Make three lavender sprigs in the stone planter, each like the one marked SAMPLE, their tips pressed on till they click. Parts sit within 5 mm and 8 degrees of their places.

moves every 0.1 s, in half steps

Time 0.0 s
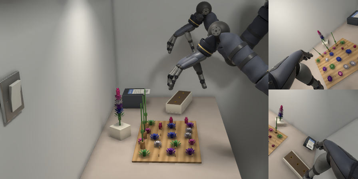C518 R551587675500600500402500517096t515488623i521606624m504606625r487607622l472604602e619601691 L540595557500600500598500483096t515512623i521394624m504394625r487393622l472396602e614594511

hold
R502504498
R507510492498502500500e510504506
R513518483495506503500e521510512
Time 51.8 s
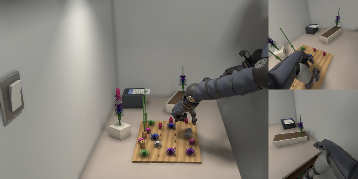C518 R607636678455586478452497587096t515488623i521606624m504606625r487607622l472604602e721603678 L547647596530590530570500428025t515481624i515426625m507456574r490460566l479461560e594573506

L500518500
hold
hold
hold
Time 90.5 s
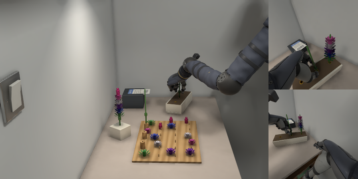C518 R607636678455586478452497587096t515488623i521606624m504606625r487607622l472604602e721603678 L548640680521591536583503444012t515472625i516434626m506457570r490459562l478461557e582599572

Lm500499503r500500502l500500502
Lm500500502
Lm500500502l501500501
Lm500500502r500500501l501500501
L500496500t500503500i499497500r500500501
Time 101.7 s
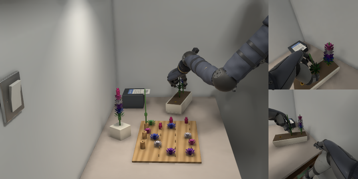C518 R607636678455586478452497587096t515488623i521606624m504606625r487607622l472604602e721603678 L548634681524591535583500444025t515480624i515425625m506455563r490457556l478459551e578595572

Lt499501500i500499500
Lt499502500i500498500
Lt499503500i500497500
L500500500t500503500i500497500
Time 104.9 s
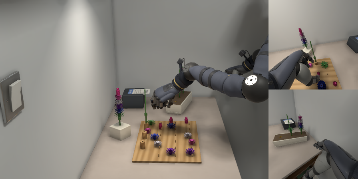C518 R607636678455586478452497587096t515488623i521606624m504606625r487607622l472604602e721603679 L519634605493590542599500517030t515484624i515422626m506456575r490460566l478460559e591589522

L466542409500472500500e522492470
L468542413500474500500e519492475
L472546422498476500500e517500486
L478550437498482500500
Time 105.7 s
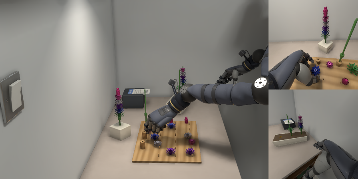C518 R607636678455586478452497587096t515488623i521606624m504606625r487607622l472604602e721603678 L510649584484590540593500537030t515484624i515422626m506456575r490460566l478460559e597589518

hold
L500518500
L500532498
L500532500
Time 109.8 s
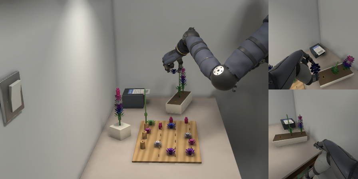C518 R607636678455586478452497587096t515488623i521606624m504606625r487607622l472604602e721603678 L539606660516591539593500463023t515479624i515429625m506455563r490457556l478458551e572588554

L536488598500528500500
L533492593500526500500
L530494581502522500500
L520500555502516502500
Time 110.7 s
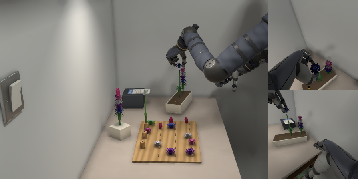C518 R607636678455586478452497587096t515488623i521606624m504606625r487607622l472604602e721603678 L548605681524591535583500444022t515479624i515429625m506455563r490457556l478458551e570586574

L500504498
L500510498
L500518498
L502522500
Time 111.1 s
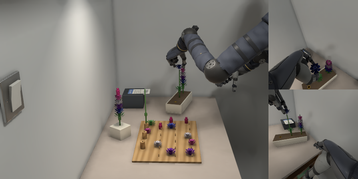C518 R607636678455586478452497587096t515488623i521606624m504606625r487607622l472604602e721603678 L547607681523591535583500444022t515479624i515429625m506455563r490457556l478458551e570587574

L502522500
L500522500
L500530500
L500538500
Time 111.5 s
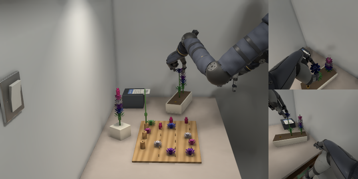C518 R607636679455586478452497587096t515488623i521606624m504606625r487607622l472604602e721603678 L548613681523591535583500444022t515479624i515429625m506455563r490457556l478458551e572589573

L500546500
L500550500
L502550500
L500546500e509510496
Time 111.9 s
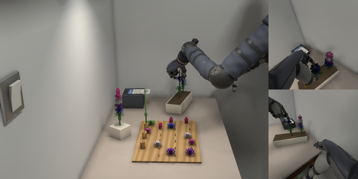C518 R607636678455586478452497587096t515488623i521606624m504606625r487607622l472604602e721603678 L548622681524591535583500444022t515479624i515429625m506455563r490457556l478458551e575593572

L500538500
L500530500t499491499i501508499
L500518500t500497500i501503500
Lt500501500i500499500
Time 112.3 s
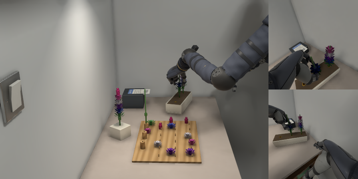C518 R607636678455586478452497587096t515488623i521606624m504606625r487607622l472604602e721603678 L548630681524591535583500444022t514479624i515429625m506455563r490457556l478458551e577594572

Lt501502500i500498500
Lt501503500i500497500
Lt500502500
Lm500501502r500501502l500501501
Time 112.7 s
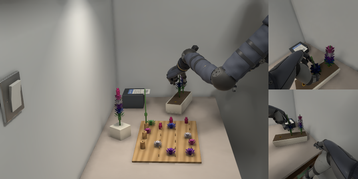C518 R607636678455586478452497587096t515488623i521606624m504606625r487607622l472604602e721603678 L548630681523591535583500444027t515482624i515426625m506455563r490457556l478458551e577594572

Lt500501500i500499500m500501506r500502504l501502503
Li500499500r500503505l501502506
Lm500500506r500501506
Li500499500m500500505
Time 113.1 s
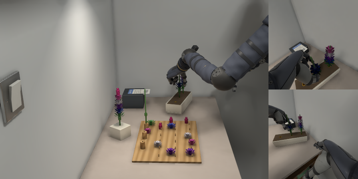C518 R607636678455586478452497587096t515488623i521606624m504606625r487607622l472604602e721603678 L548630681523591535583500444027t515482624i515425625m506456568r490459560l479460556e577594572

Lm500500505r500499503l500500502
Lr500500502l500500502
L500496500r500500502
L500474498
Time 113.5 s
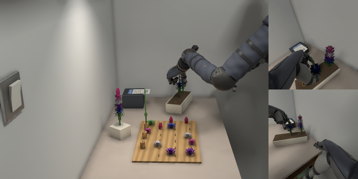C518 R607636678455586478452497587096t515488623i521606624m504606625r487607622l472604602e721603678 L548630681523591535583500444028t515482624i515424625m506456574r490459565l479460559e577594572

L500448498r500501501
L497420495
L497408486500498498500
L492428455500492498500l500501501e478478466
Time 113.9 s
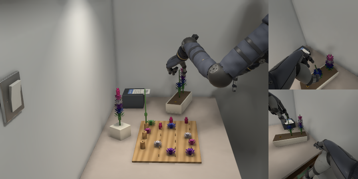C518 R607636679455586478452497587096t515488623i521606624m504606625r487607622l472604602e721603678 L547614679523591535583500445028t515482624i515424625m506456574r490460566l479460559e573590571

L487462423500484500500e492490436
L483492403500480500500
L483514397500478500500
L483524395500478500500
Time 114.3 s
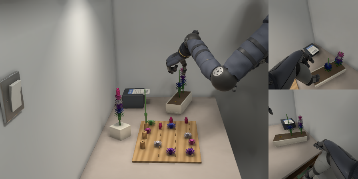C518 R607636678455586478452497587096t515488623i521606624m504606625r487607622l472604602e721603679 L543611660518591538590500457028t515482624i515424625m506456574r490460566l478461560e574590555

L483526397500478498500
L484524399500478498500
L483524397500478500500e532488413
L483526397500478500500e534480413
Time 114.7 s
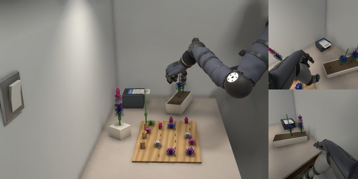C518 R607636679455586478452497587096t515488623i521606624m504606625r487607622l472604602e721603679 L539616637511590541596500473028t515482624i515424625m506456574r490460566l478461560e581589535

L483526397500478500500
L484526399498478500500
L484528399498478500500
L484530399500478500500
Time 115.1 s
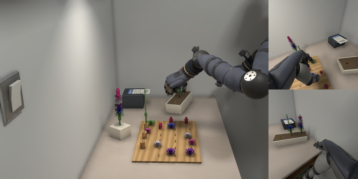C518 R607636678455586478452497587096t515488623i521606624m504606625r487607622l472604602e721603679 L535622615504591542600500490028t515482624i515424625m506456574r490460566l478461560e590584517

L484530399500478500500
L484530399500478500500
L484532399500478500500e530450448
L484532399500480500500
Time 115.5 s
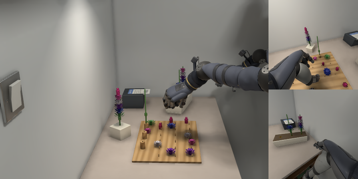C518 R607636678455586478452497587096t515488623i521606624m504606625r487607622l472604602e721603679 L532628595498590543600500505028t515482624i515424625m506456574r490460566l478461560e599574504

L482532402500480500500
L484534401498478498500
L484534401498478498500
L484534401500478500500
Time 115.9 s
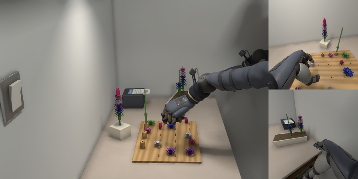C518 R607636678455586478452497587096t515488623i521606624m504606625r487607622l472604602e721603679 L527636570491591541597499523028t515482624i515424625m506456574r490460566l478461560e604565497

L485536403500478500500
L487542415500480500500
L489544433498484500500e512506497
L494540462
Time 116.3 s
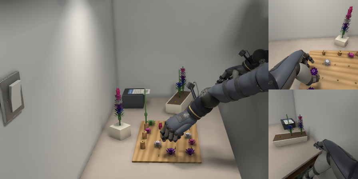C518 R607636678455586478452497587096t515488623i521606624m504606625r487607622l472604602e721603678 L524645552485591540593499537028t515482624i515424625m506456574r490460566l478461560e607563495

L498530490
L500518500
hold
hold
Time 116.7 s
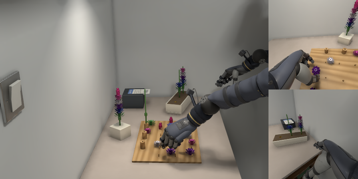C518 R607636678455586478452497587096t515488623i521606624m504606625r487607622l472604602e721603678 L524649550485591539593500537028t515482624i515424625m506456574r490460566l478461560e608566496

L500516502
L500530502
L500530502
L500522502
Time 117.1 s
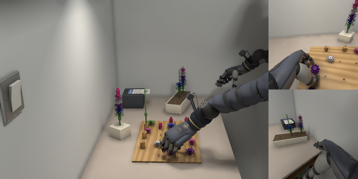C518 R607636678455586478452497587096t515488623i521606624m504606625r487607622l472604602e721603678 L524654551485591539593500537028t515482624i515424625m506456574r490460566l478461560e609571497

L500512500
hold
hold
Lt500496500i500504500
Lt500495500i500505500
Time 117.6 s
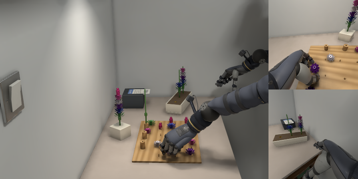C518 R607636678455586478452497587096t515488623i521606624m504606625r487607622l472604602e721603678 L524656551485591539593500537026t515482624i515425625m506456574r490460566l478461560e609572498

Lt500495500i500505500
Lt500496500i500505500
Lt500496500i500505500
Lt500498499i500503499
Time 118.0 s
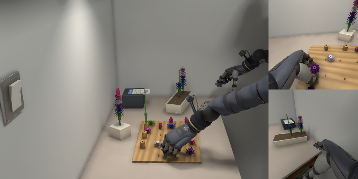C518 R607636678455586478452497587096t515488623i521606624m504606625r487607622l472604602e721603678 L524656550485591539593500537020t515478625i515429626m507456574r490460566l478461560e609572498

Lt501493498i501507498m500500498r500499498l501499498
Lt501489497i501510497m500500497r500500497
Li501510498m500500497r500500497l501500497
Li501510498m500500497r500500497l501500497
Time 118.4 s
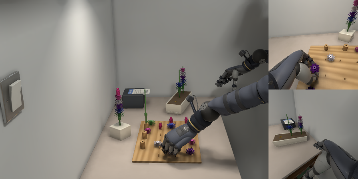C518 R607636678455586478452497587096t515488623i521606624m504606625r487607622l472604602e721603678 L524656550485591539593500537018t515476624i515430625m507456571r490460563l479461558e609572498

Lm500500497r500500497
Li501511498m500500497r500500497l500500498
Lm500500497r500500497l500500498
L500496502
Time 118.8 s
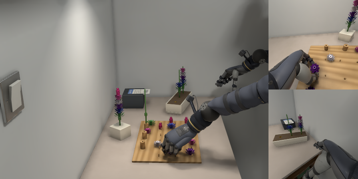C518 R607636678455586478452497587096t515488623i521606624m504606625r487607622l472604602e721603678 L524656550485591539593500537018t515476624i515430625m507456568r490460560l479461555e609572498

L501476504m500500497r500499497l500499498
L502452510
L509440539500508500500m500500497l500499498
L511438569500516500500
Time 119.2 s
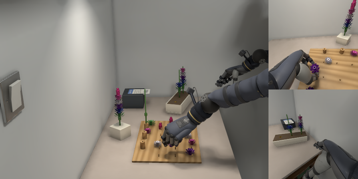C518 R607636678455586478452497587096t515488623i521606624m504606625r487607622l472604602e721603678 L525647554485591539594500535018t515476624i515431625m507456564r490459557l479459552e608567496

L513442585500520500500m500499498r499499499l500499499
L516446591500520500500
L516448591502520500500e474506514
L516448591502520500500t500490498r500498499e471512519
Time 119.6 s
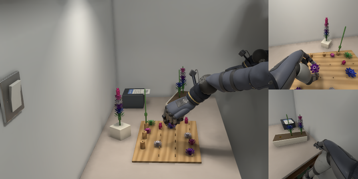C518 R607636678455586478452497587096t515488623i521606624m504606625r487607622l472604602e721603678 L528635574491591541598500521019t515476624i515431625m507455562r490458556l478459551e603567498

L516448593500520500500
L516450593500520500500
L515450593500520500500
L515452595500520500500
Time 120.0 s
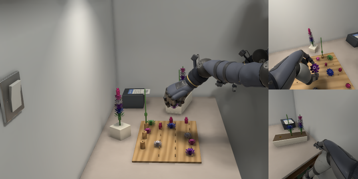C518 R607636678455586478452497587096t515488623i521606624m504606625r487607622l472604602e721603678 L532624594497591542600500506019t515476624i515431625m507455562r490457556l478458551e597573504

L515456597502520500500
L516460599502520500500
L518464598500520500500e454534568
L518466598500522500500e452528572
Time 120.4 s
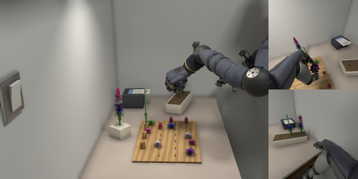C518 R607636678455586478452497587096t515488623i521606624m504606625r487607622l472604602e721603678 L536615616504591542600500491019t515476624i515431625m507455562r490457556l478458551e588582518

L516468601502522500500e456526577
L517474603500522500500e457522583
L517478603500524500500
L517480603500524500500
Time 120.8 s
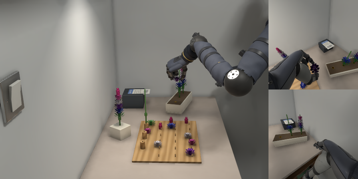C518 R607636678455586478452497587096t515488623i521606624m504606625r487607622l472604602e721603678 L540609638511591540596500473019t515476624i515431625m507455562r490457556l478458551e578587536

L517484603500524500500
L519486604502522500500
L519486604502522500500
L517488603500522500500
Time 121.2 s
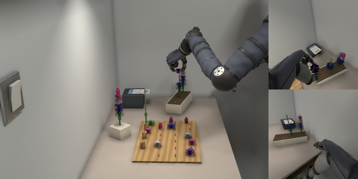C518 R607636678455586478452497587096t515488623i521606624m504606625r487607622l472604602e721603678 L544605661519591538590500457019t515476624i515431625m507455562r490457556l478458551e572588557

L517490597500520500500e480486584
L515490585500518502500
L511498557502512502500
L505506532502506500500
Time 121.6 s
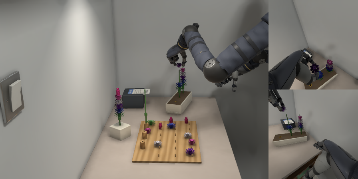C518 R607636679455586478452497587096t515488623i521606624m504606625r487607622l472604602e721603678 L548604679523591535583500445019t515476624i515431625m507455562r490457556l478458551e569586572

L501504512
L500500502
hold
hold
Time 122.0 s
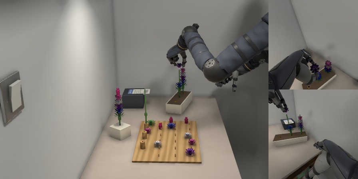C518 R607636678455586478452497587096t515488623i521606624m504606625r487607622l472604602e721603678 L548605681524591535583500444019t515476624i515431625m507455562r490457556l478458551e569586574

L498508498
L498514498
L500520500
L500522500
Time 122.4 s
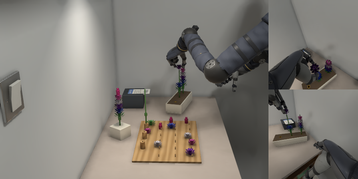C518 R607636678455586478452497587096t515488623i521606624m504606625r487607622l472604602e721603678 L548607681524591535583500444019t515476624i515431625m507455562r490457556l478458551e570587573

L500524500
L500524500
L500532500
L502540502
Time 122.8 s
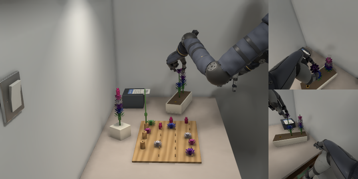C518 R607636679455586478452497587096t515488623i521606624m504606625r487607622l472604602e721603678 L548613681524591535583500444019t515476624i515431625m507455562r490457556l478458551e572589573

L502544502
L500544500
L500540500
L500532500t501492499i501508498
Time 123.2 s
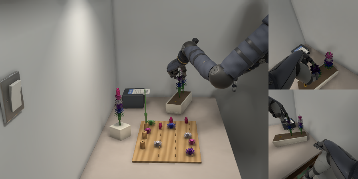C518 R607636679455586478452497587096t515488623i521606624m504606625r487607622l472604602e721603678 L548623681524591535583500444019t515476624i515431625m507455562r490457556l478458551e575592572

L500518500t500497500i500503500
Lt500501500i500499500
Lt500502500i500498500
Lt500503500i500497500
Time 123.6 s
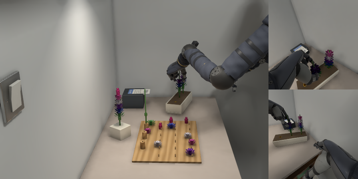C518 R607636678455586478452497587096t515488623i521606624m504606625r487607622l472604602e721603678 L548625681524591535583500444022t514479624i515428625m507455562r490457556l478458551e576593572

Li500498500
Lt500501500i500498500m500501502r500501502l500501501
Lm500501507r500502504
Lm500502507r500503505l501502505
Lt501501500m500501507r500501506l501501504
